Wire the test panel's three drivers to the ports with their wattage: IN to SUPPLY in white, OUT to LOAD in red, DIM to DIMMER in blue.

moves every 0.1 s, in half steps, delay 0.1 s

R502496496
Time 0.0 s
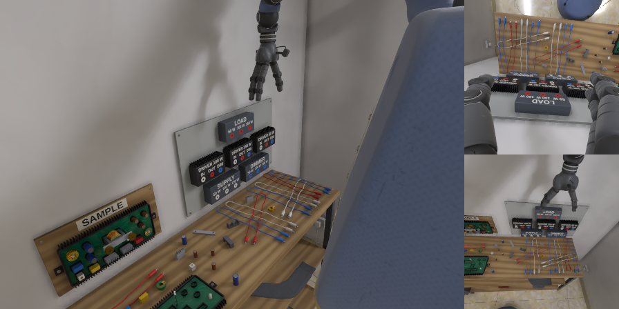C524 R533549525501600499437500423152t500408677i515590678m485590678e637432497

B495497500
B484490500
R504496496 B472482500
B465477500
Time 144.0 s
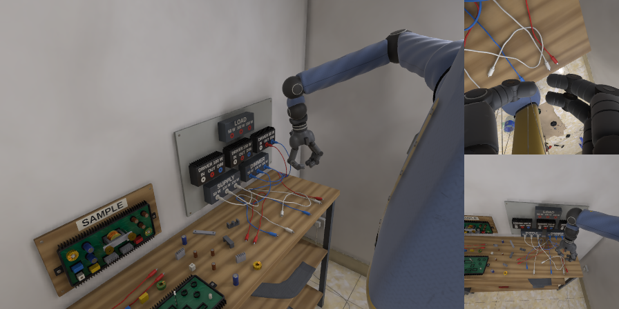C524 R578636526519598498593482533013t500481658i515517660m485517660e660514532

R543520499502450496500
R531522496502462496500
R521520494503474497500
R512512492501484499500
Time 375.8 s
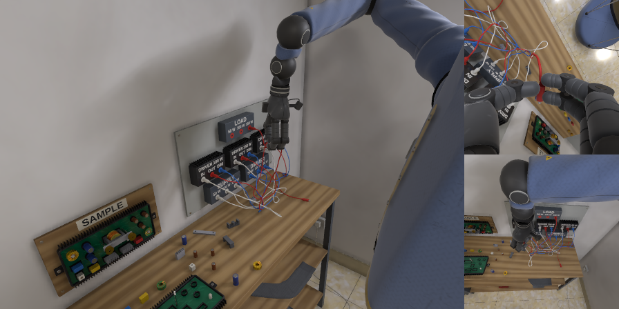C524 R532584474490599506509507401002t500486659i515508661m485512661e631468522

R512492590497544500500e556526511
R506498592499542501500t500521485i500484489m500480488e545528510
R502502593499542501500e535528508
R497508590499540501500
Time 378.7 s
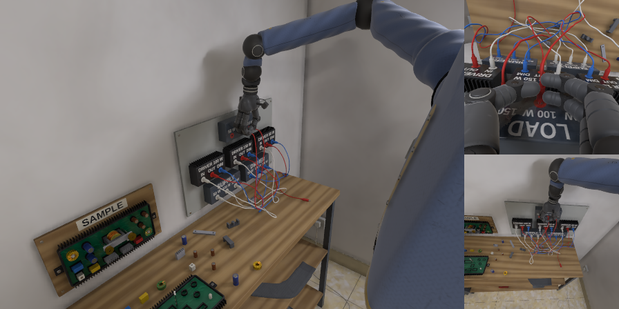C524 R513596538491599508436500423001t500486660i515508661m485512662e625482527

R490496504t500518487m500481489
R490494507t500520485i500484489m500479488
R488494508t500522484i500483488m500478487
R488494508t500523483i500482488m500477486
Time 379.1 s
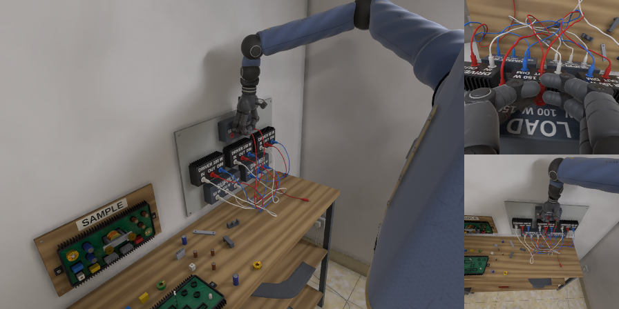C524 R512596538492599507436500423002t500486660i515508661m485513662e623482527

R487496507
R486494508
R483494511
R481494515e485496498
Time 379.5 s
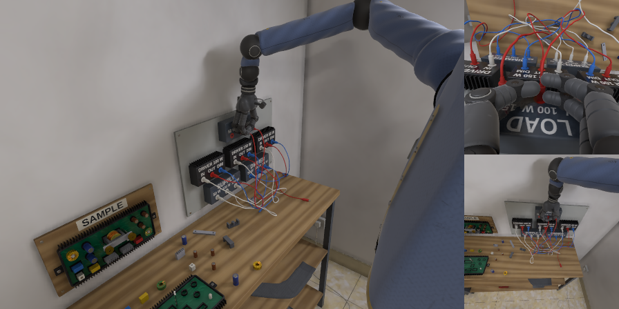C524 R511596539492599507436500423001t500486660i515508661m485513662e621483527

R481494515
R497498497500500500500
hold
R497496500500500500500
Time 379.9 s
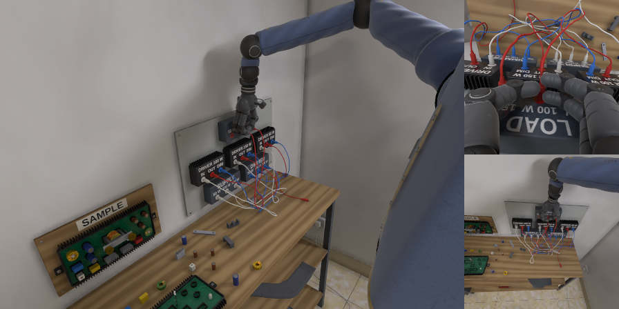C524 R511596539492599507436500423001t500486660i515508661m485512662e621482527

hold
hold
hold
R502496496
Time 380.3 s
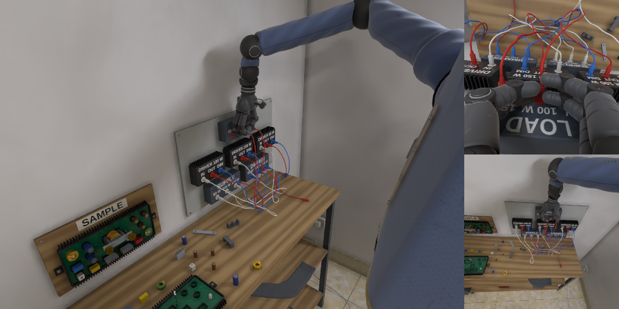C524 R511596539492599507436500423001t500486660i515508661m485512662e622482527

hold
hold
hold
hold
hold
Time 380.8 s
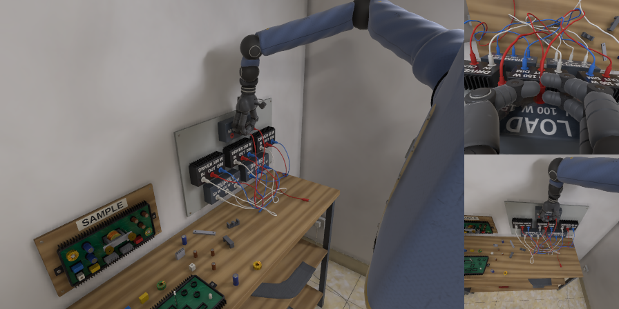C524 R511596539492599507436500423001t500486660i515508661m485512662e623482527

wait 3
Rt500517488i500488491m500483490
Rt500505495i500500496m500495495
Rt500497499i500508499m500503498
Rt500495499i500509499m500505498
Rt500495499i500509500
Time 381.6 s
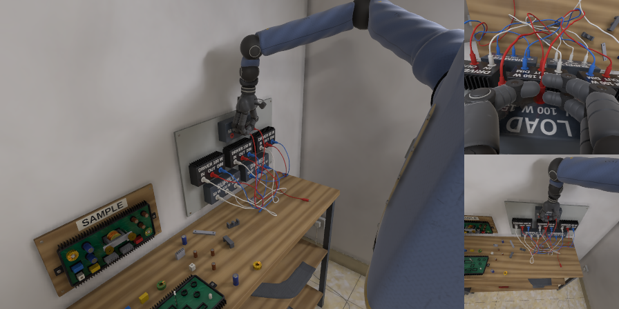C524 R511597539492599507436500423004t500486659i515510660m485513661e623482527

Rt500497500i500504501
Ri500501500m500501500
R502496496
R506486492
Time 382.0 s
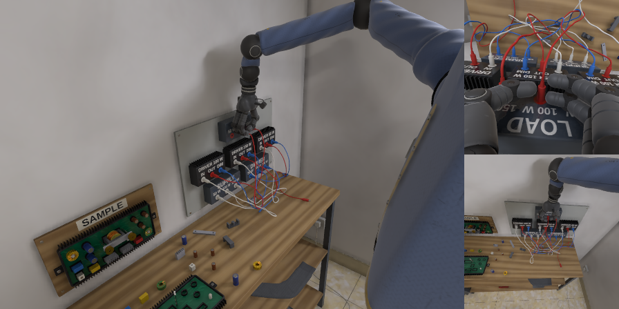C524 R511596539492599507436500423014t500481659i515518660m485517660e623482527

R512478486500498500500
R522476480500488500500
R535478473499476501500
R547482468497462500500
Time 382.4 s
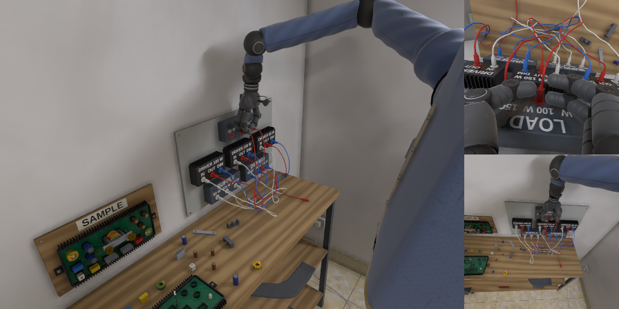C524 R516592535490599506444500417014t500481659i515518660m485517660e629481527

R554486467497448500500e559502499
R558492465496436498500e565504500
R561496466494428500500e564508498
R562504470494426497500
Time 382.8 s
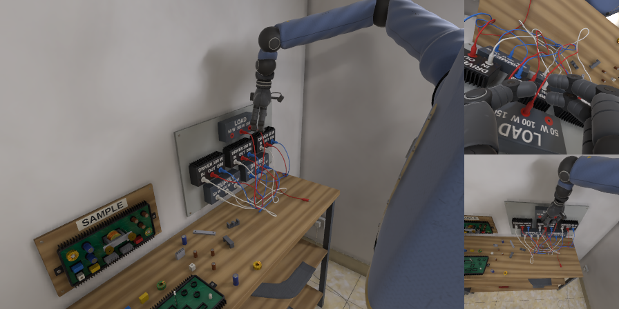C524 R528591528489599499486497401014t500481659i515518660m485517660e643481526

R562508473494426497500
R560512477494426497500
R559518481496424496500e531506498
R556524484496424496500e517502498
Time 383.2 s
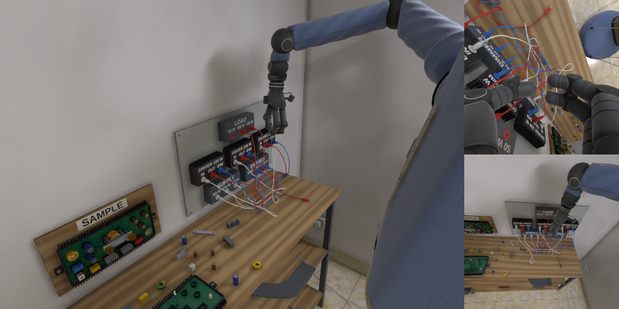C524 R540593524492599491534494406014t500481659i515518660m485517660e651483526

R554526485497424494500e510502499
R554532491497424494500e504506502
R553536495497424494500e497506503
R552542498499424493500e490506504
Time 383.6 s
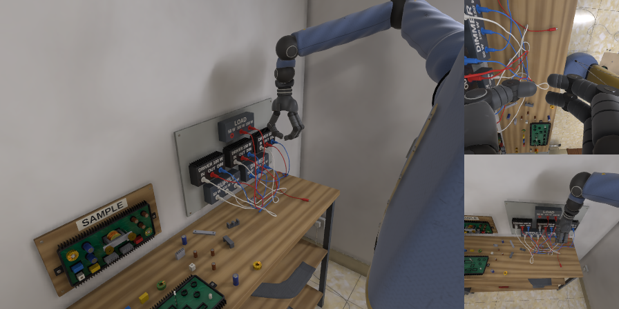C524 R552600522501599487580491440014t500481659i515518660m485517660e655483526

R548544499499426493500e487504504
R547550500499426493500e484506504
R547556503502426493500e486508505
R544560506503428494500e488518508
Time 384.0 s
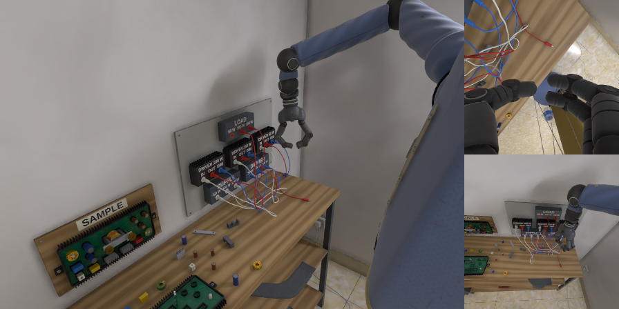C524 R564613523514599491599486499014t500481659i515518660m485517660e652484526

R539564507503430494500e498546515
R539574507503430494500e498552515
R538580509503432494500e498540513
R534584507504436496500e494536511
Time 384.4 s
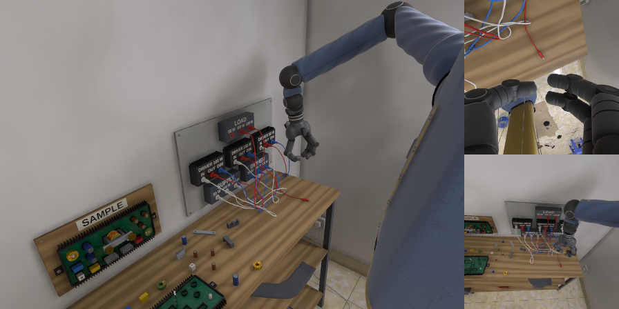C524 R572627525519598499589483543014t500481659i515517660m485517660e651491529

R532588505504440499500e491534508
R527586502504448499500e495538510
R523580501504456499500
R517570498503466500500e510558510
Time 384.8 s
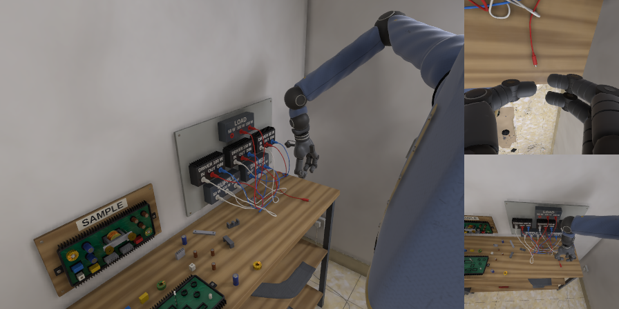C524 R579649527519598511560480578014t500481659i515517660m485517660e648500531

R512560495501474501500e525574509
R509544495501482501500e528570507
R506530495501490501500e524554502
R500514494501496501500e517532501
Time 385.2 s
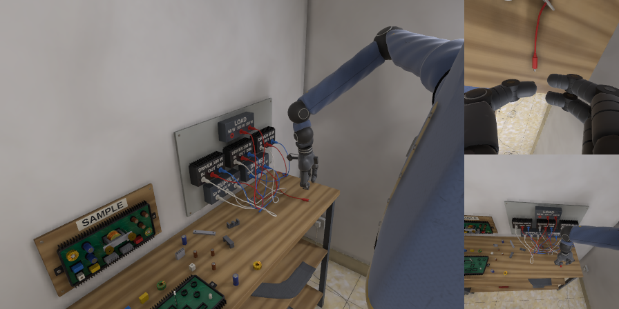C524 R581659527517598514548480585014t500481659i515517660m485517660e651510533

Re508516500
hold
hold
R497508500e501522501
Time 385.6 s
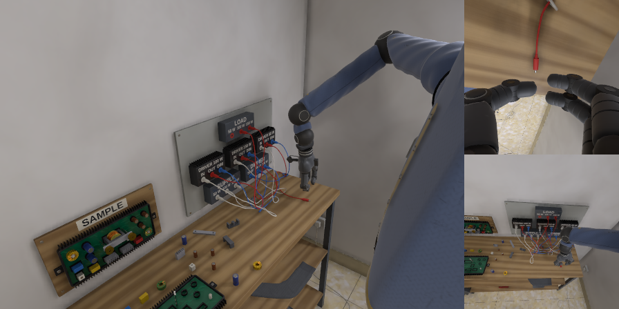C524 R581660526517598514548480586014t500481659i515517660m485517660e652514533

R493520504e500540503
R488534505e496552504
R486544505e490552504
R484550504501502501500e480544505
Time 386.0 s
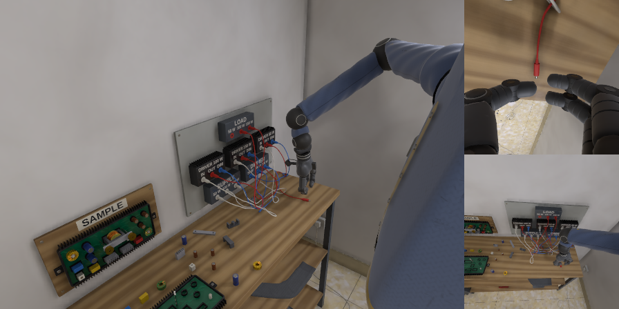C524 R579666528517598514548480585014t500481659i515517660m485517660e652521534

R486554505
R489548502501502501500e486538502
R494542500e496548498
R499528499e500538497
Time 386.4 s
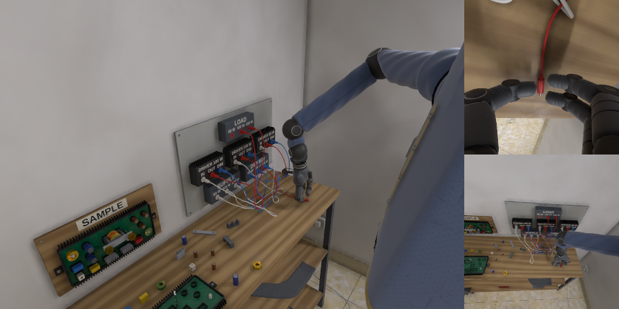C524 R576679529517597514549479584014t500481659i515517660m485517660e646532534

R500518497
R500506497
R500500497500500500500
hold
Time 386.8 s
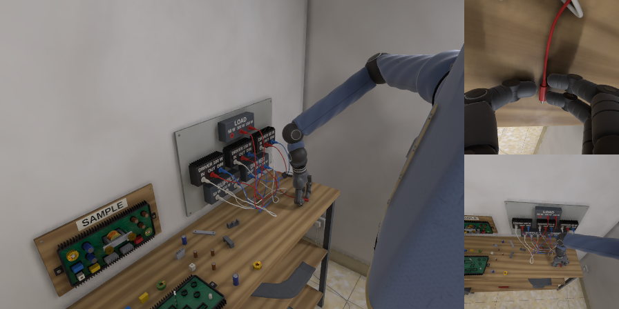C524 R576681529517598514549479585013t500482658i515517660m485517660e646534534

hold
hold
Rt500504501i500496500m500496500
Rt500505501i500495500m500495500
Ri500495500m500499500
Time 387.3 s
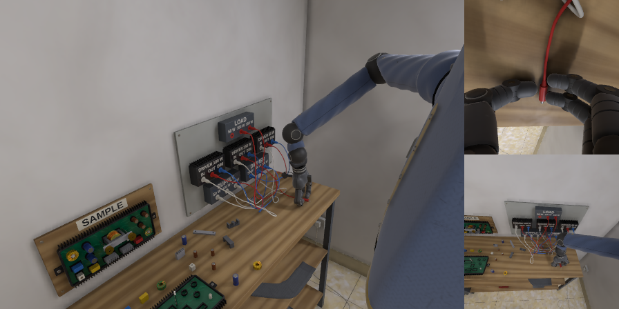C524 R576681529517598514549480585012t500482658i515517660m485517660e646534534

Rt500504500i500495500m500502500
Rt500499500i500495500
Ri500495500
Rt500502498i500498498m500497499
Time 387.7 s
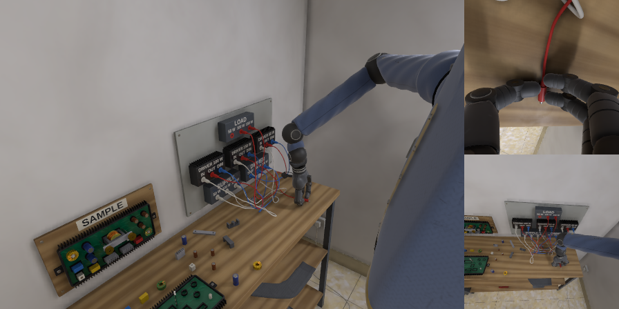C524 R576681529517598514549479585005t500486659i515511660m485516660e646534534

Rm500496499
R502496496i500500499
R501486499
R501470499t500503499i500498499
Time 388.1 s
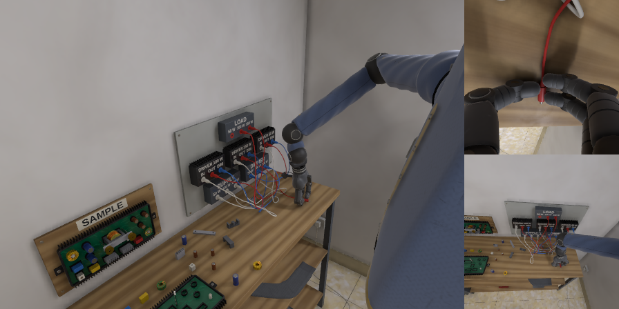C524 R576681529517598514549479585004t500486658i515511660m485515660e646534534

R503452494i500497499m500497499
R509436489t500504498m500496498
R523424478t500505498i500496498
R539418466t500505497m500495498
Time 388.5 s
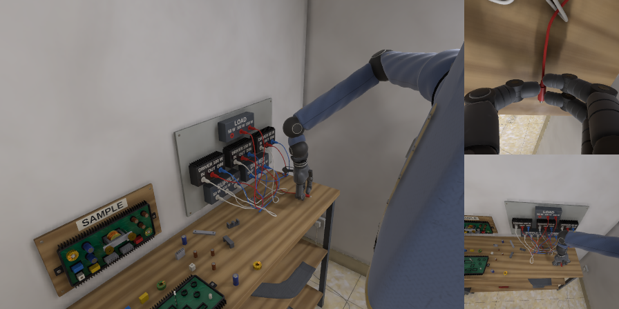C524 R577671528517598514549479585004t500487658i515511660m485515660e654529533

R553418457t500506497i500495498e568472486
R561422451i500495497e571476483
R561422449499508499500t500507496m500494497e574482480
R557422453499518499500e569482480
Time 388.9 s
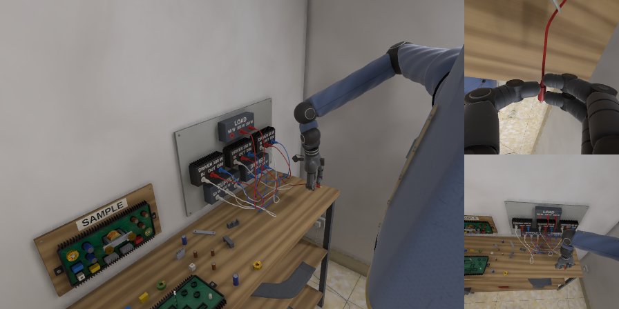C524 R589654519516598514550479584004t500487658i515511660m485515660e670523530

R541432465499524499500t500508496i500494497m500493497e549476485
R528446474499526499500e527472488
R519452479497526497500t500509495i500493496m500492496e520462492
R519452479496526498500e520456489
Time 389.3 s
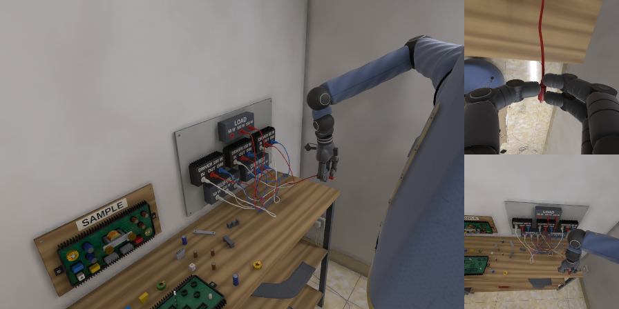C524 R596641513517598511562480576003t500487659i515511660m485515660e677519527

R515450481497528500500t500510494i500491495m500491495e519454488
R512448481499532501500e517458487
R511446482499532501500e519460485
R505442482497536500500t500511493i500490495m500490495e516458488
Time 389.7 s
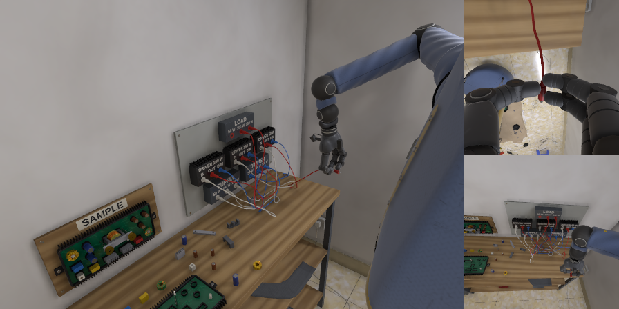C524 R600631509518598506577482562003t500487659i515511660m485515660e681509525

R499438482497542500500e513462488
R492430483499548501500t500512492i500490494m500489494e513458485
R482424481497554503500e515458484
R472420482498562504500t500514492i500489494m500488494e513464485
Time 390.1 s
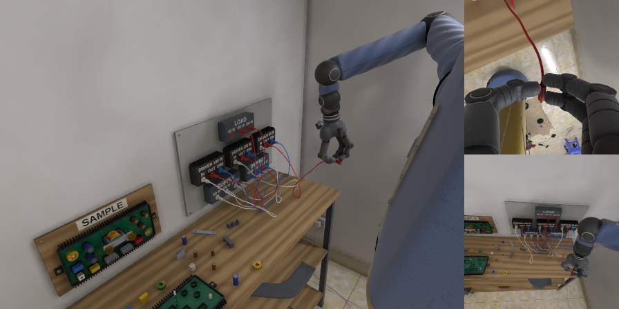C524 R600618505518598499592484536003t500487659i515510661m485515660e684500522

R461420484498566504500e506470489
R454424486498566504500t500514491i500488493m500487494e502476493
R448430488498566504500t500515490i500487492m500486493e495476494
R444436489498566504500
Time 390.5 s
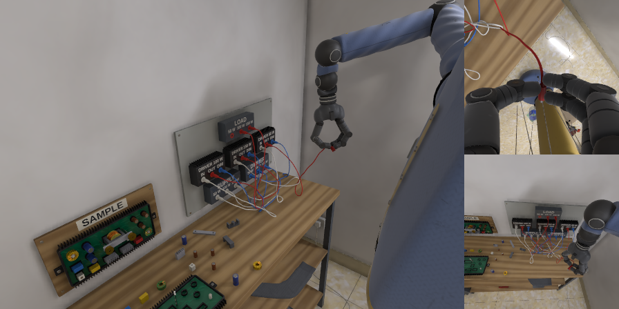C524 R590600502511599490598487483003t500487659i515511661m485515661e684489519

R437442493501568504500t500516489i500486492m500485492
R432450495501568504500
R429458497503568506500e479478501
R425464499503568506500t500518488i500485491m500484492e474476502
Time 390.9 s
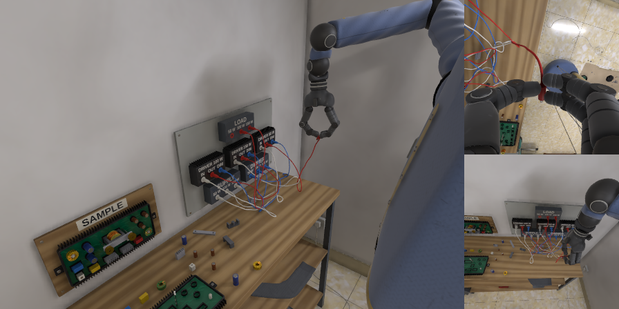C524 R578590501504599487581489443003t500487659i515510661m485515661e680485519

R422470501503568506500e467476503
R421476503503568506500t500519487i500484490m500483491
R418484505504568504500
R415490508504566504500
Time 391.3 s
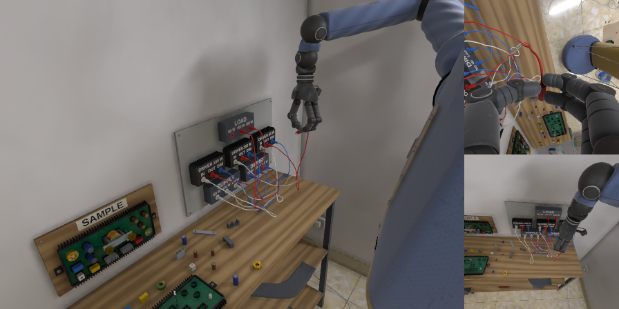C524 R561584502496599489543492410003t500488660i515510661m485515661e671478520

R413498509504564504500t500520486i500483489m500482490e433480507
R413504512506564503500e425478507
R412510514506562503500t500521485i500482488m500481489e418486508
R412518516506560503500e413492509
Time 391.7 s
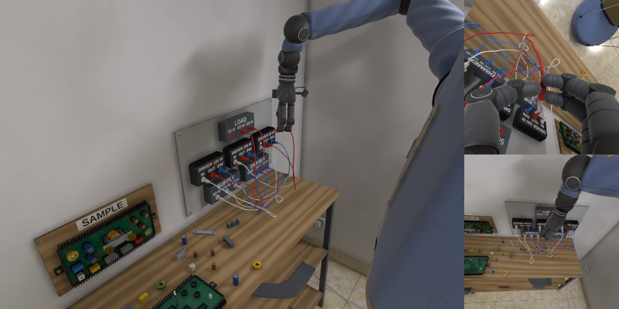C524 R542584505492600496495496400003t500488660i515510661m485515661e654472521

R414524522504558502500e409498508
R414526528504556502500t500522483i500481487m500480488e408504506
R418528535504550502500e412510505
R425528542504542502500
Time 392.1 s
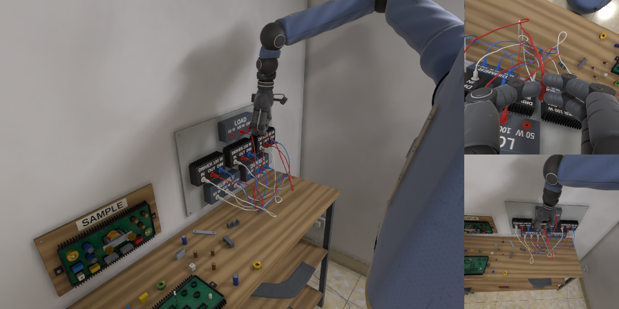C524 R523589511492600502453498412002t500488660i515510661m485515661e632469522

R436524543504528502500e439538513
R450518541504516502500e454546515
R466512534
R477506522
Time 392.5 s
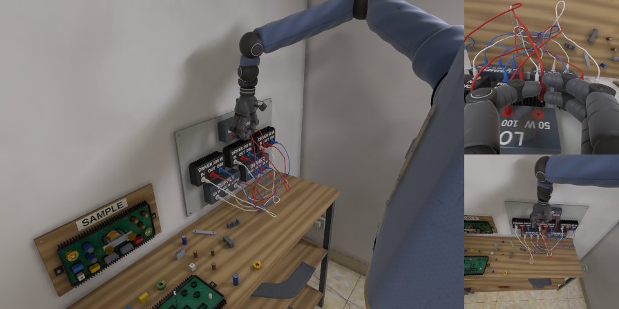C524 R509594520493600506434500425002t500488660i515510661m485515661e618475524

R488502508
hold
R500496497
hold
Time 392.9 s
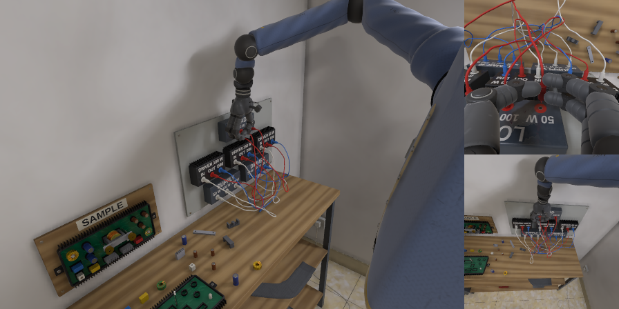C524 R505596523493600507434500425002t500488660i515510661m485515661e615476524

hold
R497498500501500501500
R496498501503502503500
R496496501504502504500
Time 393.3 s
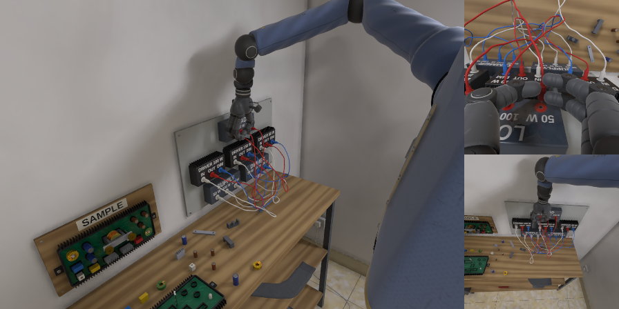C524 R505596524492599507434500425002t500488660i515510661m485515661e615476524

R496496501505500506500
R496496501504500504500
R496498501504500504500
R494498503
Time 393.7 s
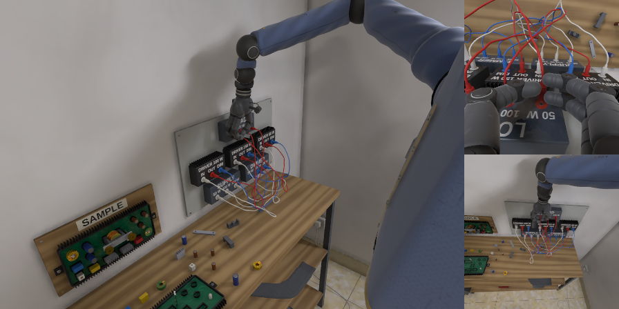C524 R504596525488599511433500425002t500488660i515510661m485515661e616477525

R494496503
R491496503
R491496503
R490496504
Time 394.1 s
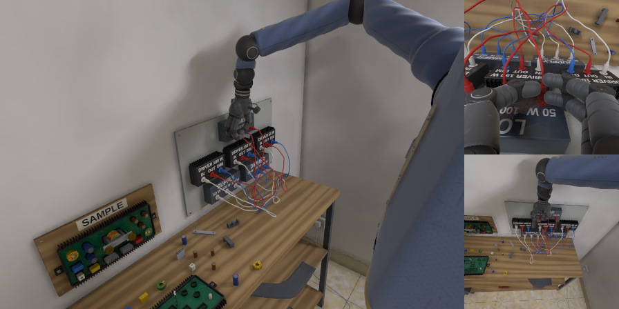C524 R502596526488599511434500425002t500488660i515510661m485515661e616477525

R490496507
R488496508
R488496508
R488498505
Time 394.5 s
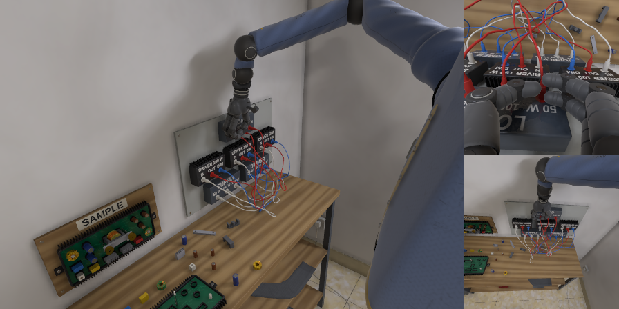C524 R501596528488599511434500425002t500488660i515509661m485515661e614478525

R486496508
R483496511
R480496513
hold
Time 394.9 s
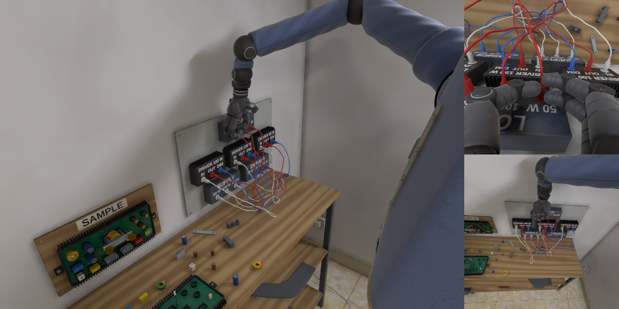C524 R501596528488599511434500425002t500487660i515510661m485515661e613478525

R499498499
hold
R500496497
hold
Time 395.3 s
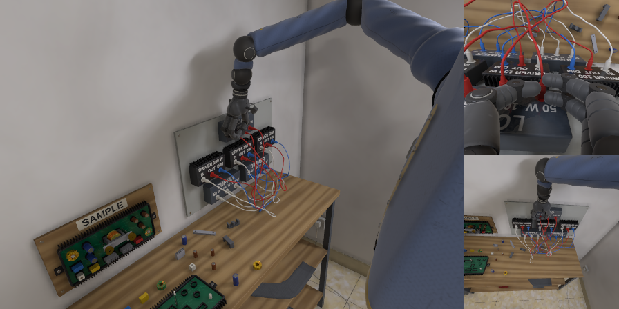C524 R500596528488599511434500425002t500487660i515510661m485515661e614478525

hold
hold
R502496496
hold
hold
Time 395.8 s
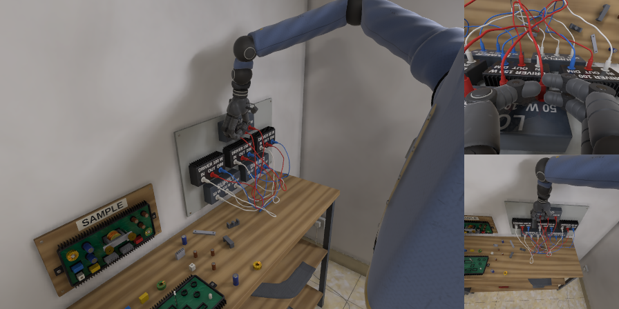C524 R500596528487599511434500425002t500487660i515510661m485515661e614478525

hold
Rt500523482
Rt500518486i500486490m500484491
Rt500506494i500497496m500493496
Rt500496498i500506498m500501499
Rt500494499i500507499m500503499
Rt500494499i500508500
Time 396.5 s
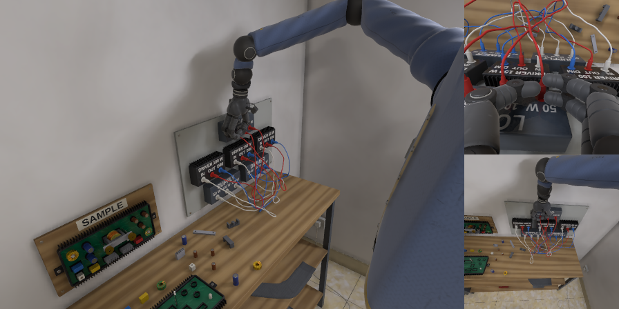C524 R501596528488599511434500425005t500486658i515512659m485515660e614478525

Rt500496500i500504501
Rt500499500
Ri500499500
R505488490
R512478483
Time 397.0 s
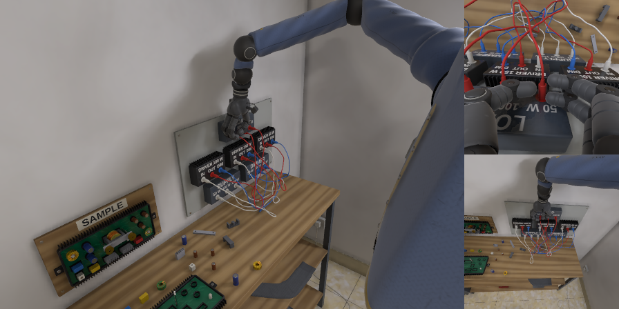C524 R501596528488599511434500425014t500481658i515518660m485517660e614478525

R525472471
R534474457
R539480436e530492500
R540490419499500499500e524492499
